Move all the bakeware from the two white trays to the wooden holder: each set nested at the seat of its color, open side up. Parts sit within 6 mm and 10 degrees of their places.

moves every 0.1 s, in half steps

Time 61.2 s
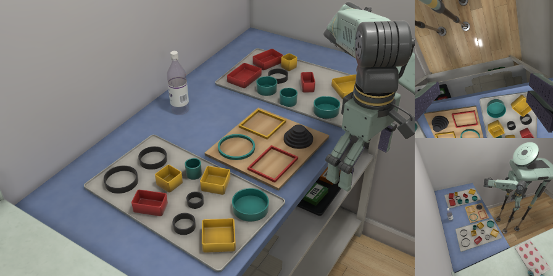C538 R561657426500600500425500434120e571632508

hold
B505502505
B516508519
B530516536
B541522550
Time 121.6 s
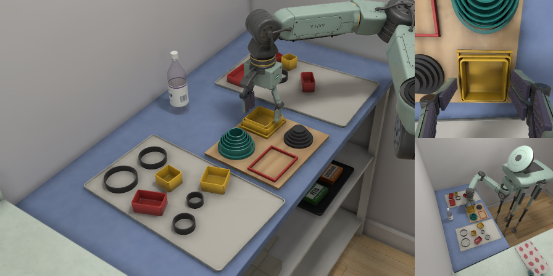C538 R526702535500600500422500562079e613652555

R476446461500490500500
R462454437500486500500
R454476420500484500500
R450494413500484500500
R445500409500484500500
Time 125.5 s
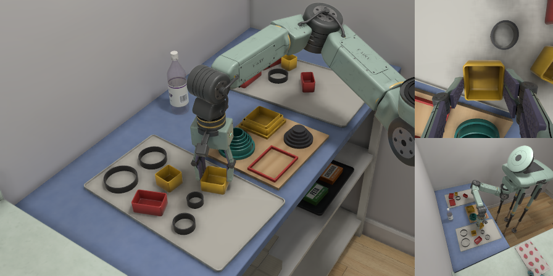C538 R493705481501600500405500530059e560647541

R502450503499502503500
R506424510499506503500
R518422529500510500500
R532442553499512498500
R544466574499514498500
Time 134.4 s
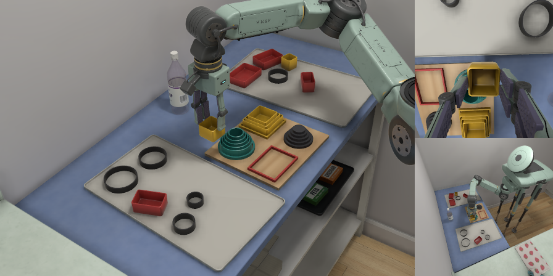C538 R492686507499600500425500566048e573640545

R586498572
R587500574499498498500
R586500572
R583502572499498498500
R577508566
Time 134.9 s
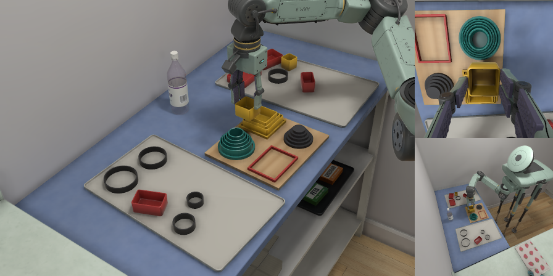C538 R518685528500600499423500564048e600643553

R568514559502498499500
R543520537
R523524519
R507516508
hold
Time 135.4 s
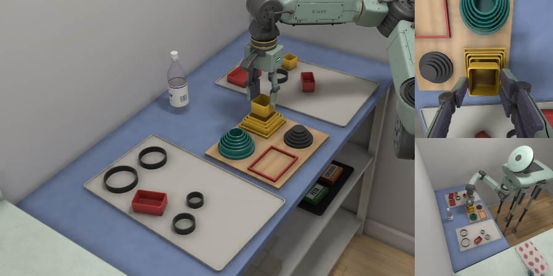C538 R526690535500600500423500563048e612648554

hold
R498516501500498500500
R498534501
R498540501
R500534500
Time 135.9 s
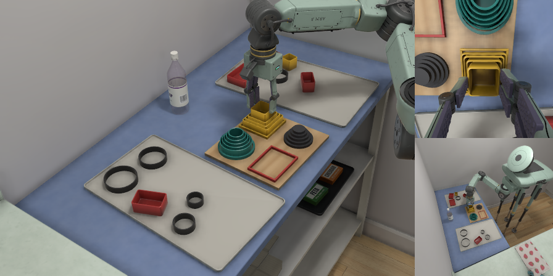C538 R526697536500600500422500563048e612651555

R500526500
R500520500
hold
R500504500
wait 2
R500502500500500500510
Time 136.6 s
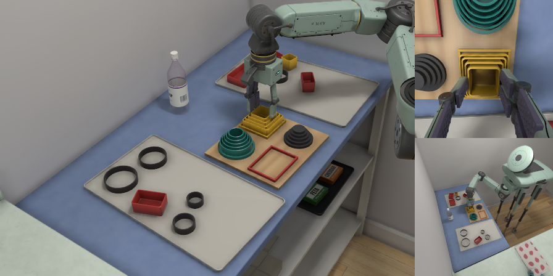C538 R526700536500600500422500563048e613653555

R500500500500500500508
hold
R500496500
R499482503
R503468512
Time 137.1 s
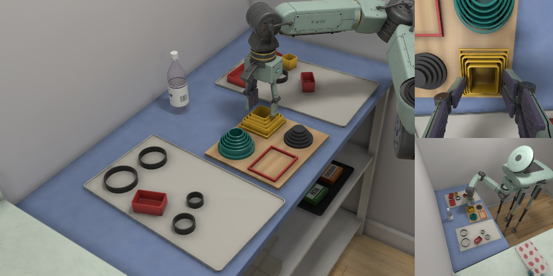C538 R526698536500600500422500563056e613652555

R516470542500504500500
R529482576499508498500e539476488
R533492594500508500500e546476487
R534496599500508500500
R535500600500508500500
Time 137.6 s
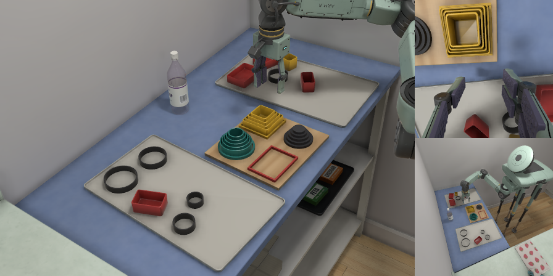C538 R533693555500600499426500567056e621648553

R536504602502510499500
R537504599502510499500
R536502598502508499500
R534502596501508502500
R533502597503508501500
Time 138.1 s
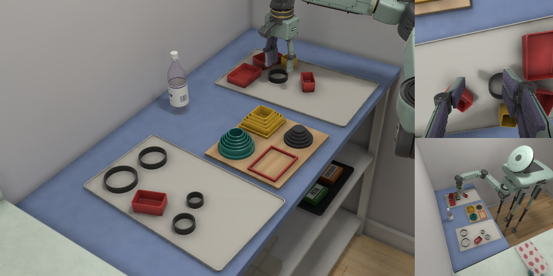C538 R542694582500600499432501573056e626651553

R535502600502508499500
R534502599502508499500
R529502587502508499500
R524500572503508501500
R518502552
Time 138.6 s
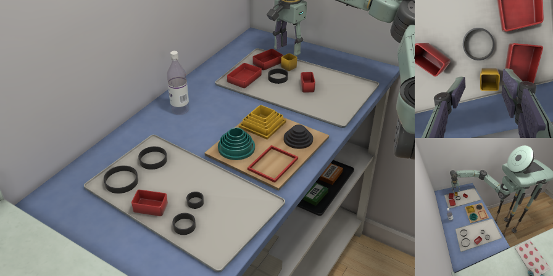C538 R551694607500600499438501578056e621652554

R510502536502502499500
R503500517
hold
hold
R500500500
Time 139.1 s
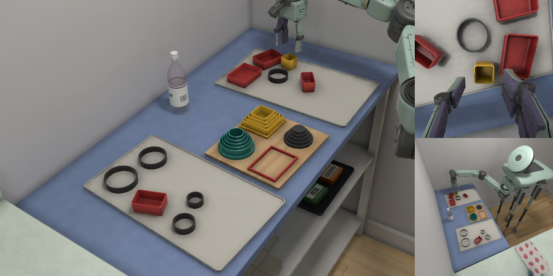C538 R553694612500600500438501579056e619652554

R500502500500500500493
R500512500501500502500
R498526501
R498534501
R500536500
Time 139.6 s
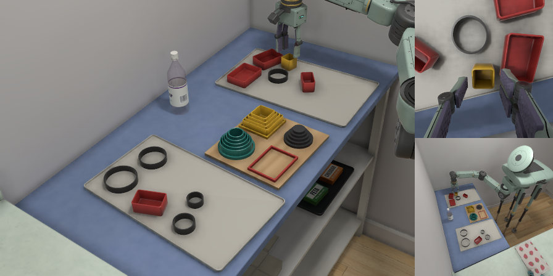C538 R552699612500600500438500579049e621655555

R502528499
R500520500
hold
R500502500
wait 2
R500500500500500500481
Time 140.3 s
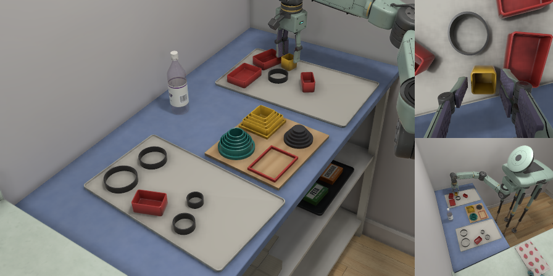C538 R553704612500600500439500579049e622657555

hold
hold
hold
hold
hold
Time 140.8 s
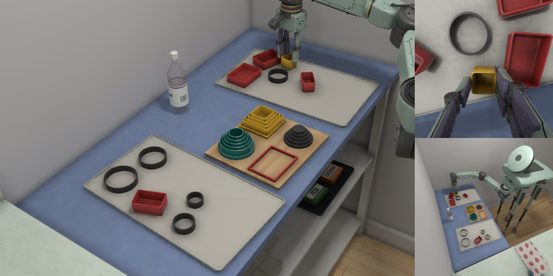C538 R553704612500600500439500579037e622657555

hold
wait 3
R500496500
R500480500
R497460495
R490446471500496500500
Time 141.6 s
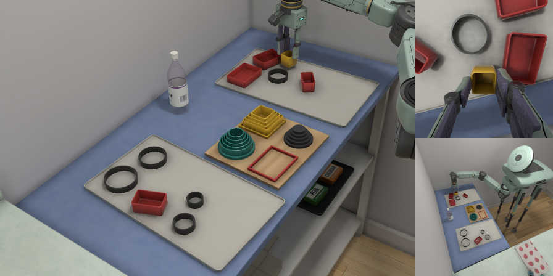C538 R553701612500600500439500579037e621655554

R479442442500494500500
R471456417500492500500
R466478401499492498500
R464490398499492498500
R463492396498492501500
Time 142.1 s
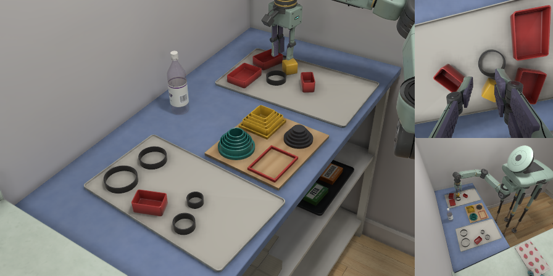C538 R545690589500600501433499574030e625649552

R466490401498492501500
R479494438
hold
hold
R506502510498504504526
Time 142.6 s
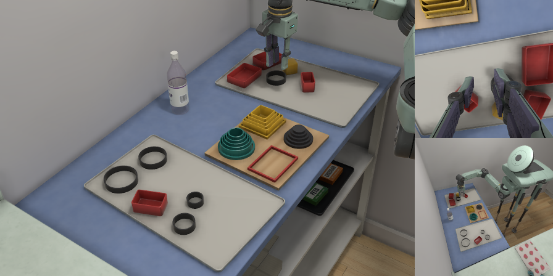C538 R540688576500600501430499572030e625647552

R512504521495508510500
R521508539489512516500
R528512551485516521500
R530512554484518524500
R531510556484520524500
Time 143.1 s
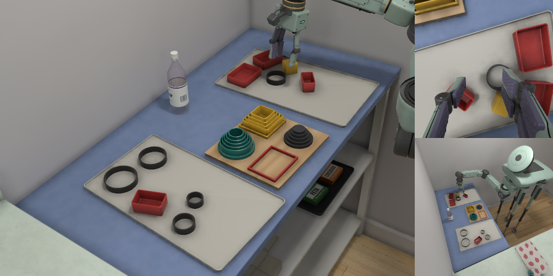C538 R546691586484598491440497580056e633655551

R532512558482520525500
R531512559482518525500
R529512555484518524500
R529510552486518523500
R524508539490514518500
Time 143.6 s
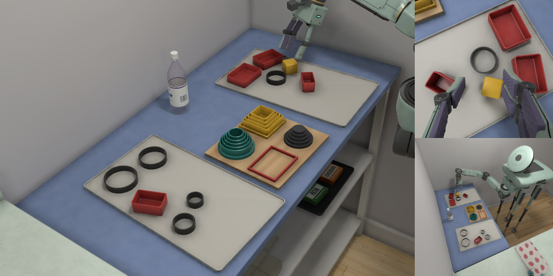C538 R555693602460589481456499590056e638666551

R514506527493510511500
R506502513
hold
R500500500
hold
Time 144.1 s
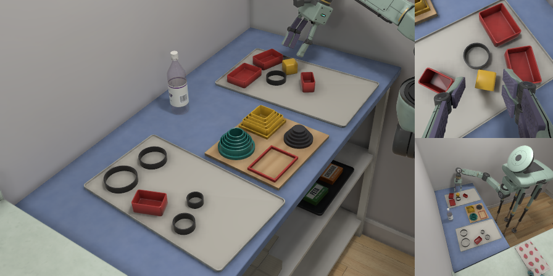C538 R556694605454587480460500592056e639668551

hold
hold
R499500498
R497500499
hold
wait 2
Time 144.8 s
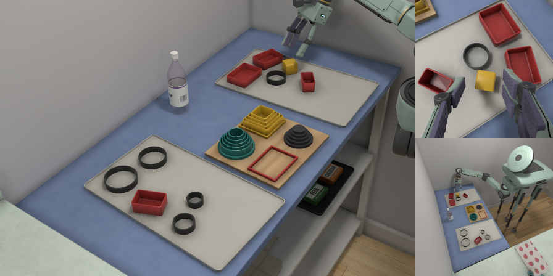C538 R556694605454587480460500592056e639668551

R500510500500506500500
R500522500500514500500
R503536501498522501500
R504544502498526501500
R501544502500518500500
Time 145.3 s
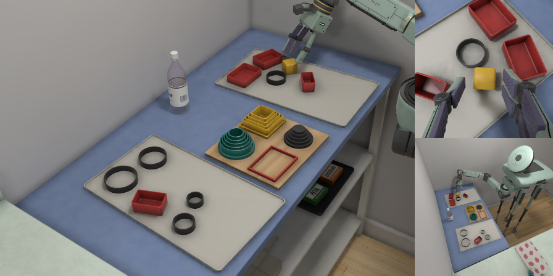C538 R556701606452586486474501597056e644673549

R500536500
R501528502
R501522502
R500512500
hold
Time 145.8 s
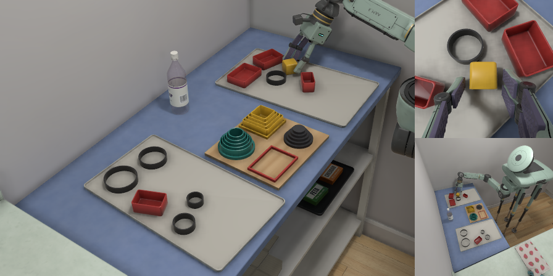C538 R556709606451587488477500597056e645676548

hold
hold
R500500500500500500473
hold
hold
hold
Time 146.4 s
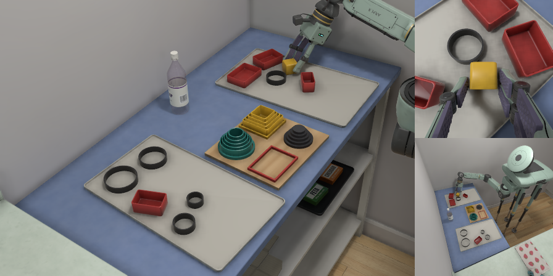C538 R556709606451587488477500597042e646676548

hold
hold
hold
hold
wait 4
R500492500
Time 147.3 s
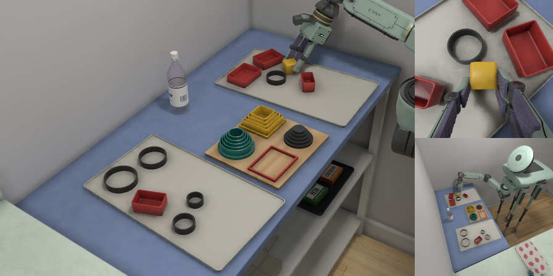C538 R556709606451587488477500597037e646676548

R500474500
R502454499502498499500
R505438497503498498500
R510444494508496493500
R515466491513490483500
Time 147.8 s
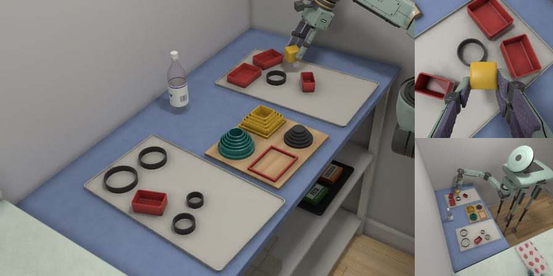C538 R558696605455589491474497596037e645669548

R521486488518486475500
R521496485521486473500
R524498486522486475500
R524500486520486474500
R524500486519486474500
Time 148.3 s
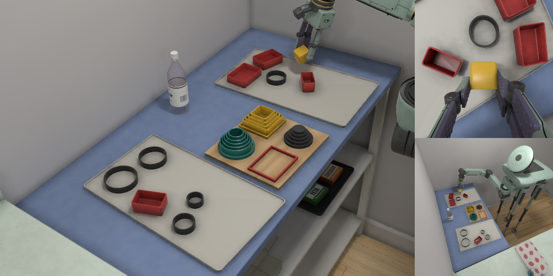C538 R564695601479598504459487590037e647659546

R521498485519486474500
R523498484519486474500
R523498484521486473500
R524498486521486473500
R524498486519486474500
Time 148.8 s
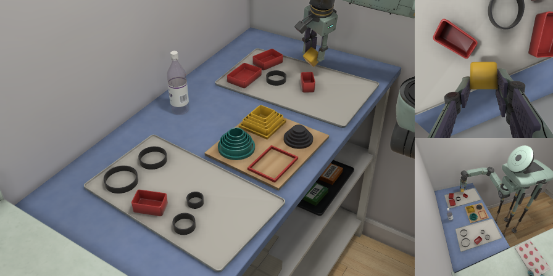C538 R570695597499598521445482582037e649650543

R523498484520486474500
R521498485519486474500
R522498487519488474500
R522498487519486474500
R521496485521486476500
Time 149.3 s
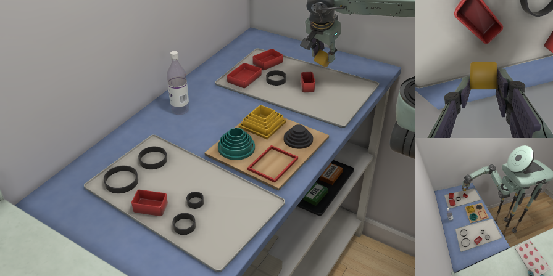C538 R577694593520588543429483569037e650642539

R523498484519486474500e504480488
R523498484519488474500e505500497
R521498485519488474500e506502499
R521496485519486474500e503488493
R521496485521486473500e502484492
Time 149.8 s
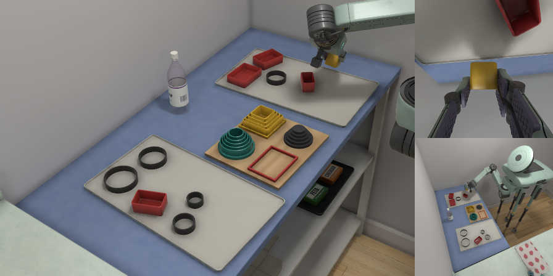C538 R582693589531574560419488557037e652639537

R522498487519486474500e503502498
R522496487519486474500e504508500
R520504486519488477500e503506501
R516520488518490480500e497508507
R512540493514492485500e491514512
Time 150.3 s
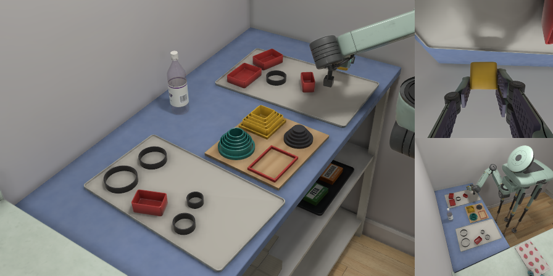C538 R588696585538551577410499545037e652640537

R505556497e490524518
R501558497
R499542498
R499524498
R500514500
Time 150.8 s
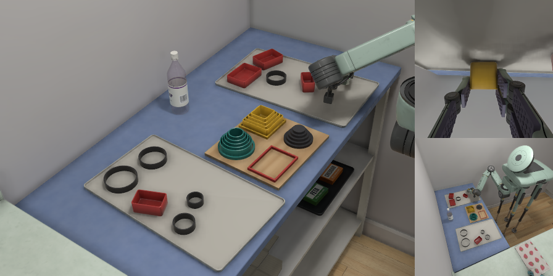C538 R588707585538550578410499544037e650645540

hold
hold
hold
R500500500500500500512
hold
hold
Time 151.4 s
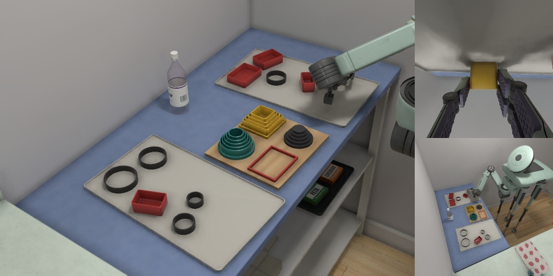C538 R588707585538550578410499544044e650646541

hold
hold
hold
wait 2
R500500500496500500500
R501496502490500503500
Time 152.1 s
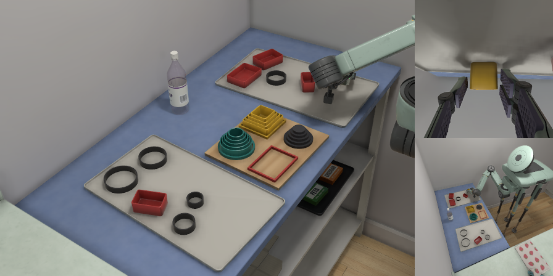C538 R588707585538551577410500544049e650646540

R502492503484500508500
R502490503477500512500
R502486503472502515500
R502486503470500516500
R502486503467500515500e529516482
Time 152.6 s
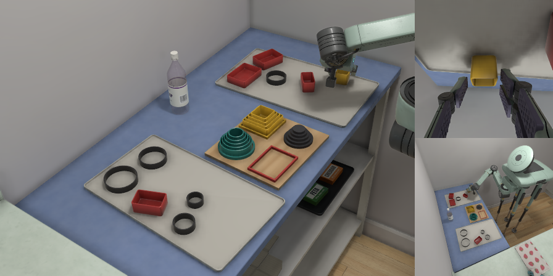C538 R589704586530573561410500544049e658646535

R502486503467500515500
R500486504468500517500
R500484504468500517500
R502484503469500514500
R501484502469500514500
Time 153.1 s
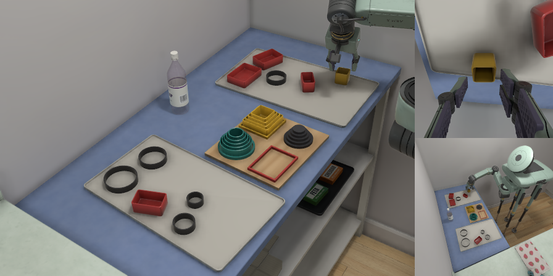C538 R589700586518592536410500544049e663650533

R501486502467500515500
R501484502468500517500
R499484503470500516500e496490500
R502486503469502514500e490484503
R502486503474502511500e489498509
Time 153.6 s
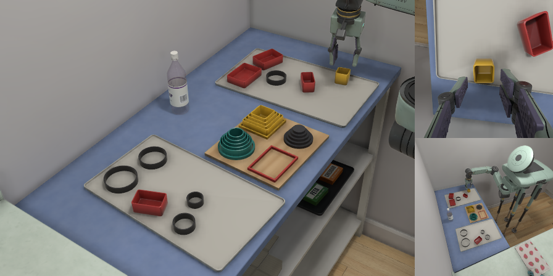C538 R590695587504600506410500545049e662650534

R501490502482500509500e492508510
R500494500490500506500e496504505
R500498500
hold
hold
hold
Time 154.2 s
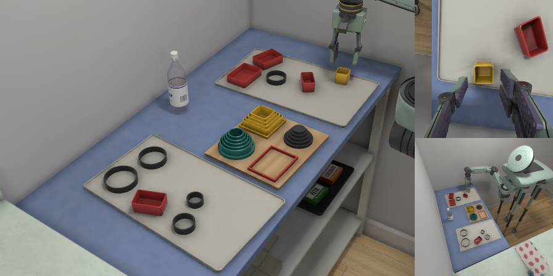C538 R590694587500600500410500545049e661651535

R500514500
R500528500502498499500
R500534500
R500534500500498500500
R500528500
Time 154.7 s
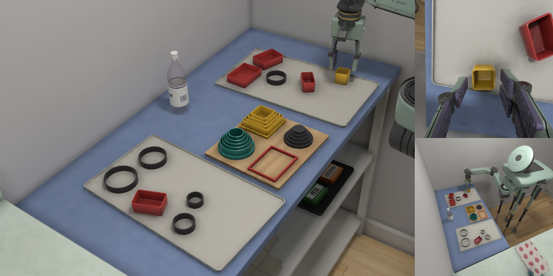C538 R590700587500600500410500544049e662655535

R500518500
R500510500
hold
hold
hold
R500500500500500500481
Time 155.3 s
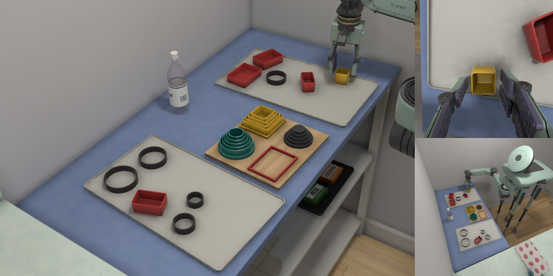C538 R590704587500600500410500543049e662656535

hold
hold
hold
hold
hold
